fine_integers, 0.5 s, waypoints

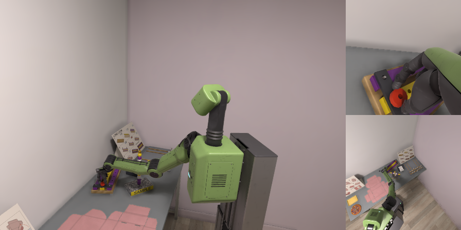R 589 -517 72, 1 0 -100, 52 -85 0, 3, tips 0 33 125, 29 58 125, 7 44 71, -10 41 64. Base. Camera 320 745 895, -13 -96 -26, -99 12 6
58910,-51689,7154,30201,8562,100,349,43,3285,12464,2941,5824,12528,672,4444,7142,-983,4086,6378,0,0,0

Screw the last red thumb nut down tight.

58877,-51687,7136,30205,8541,114,0,1579,3874,12198,1920,5237,12130,670,4440,7146,-981,4086,6388,-3,0,-5
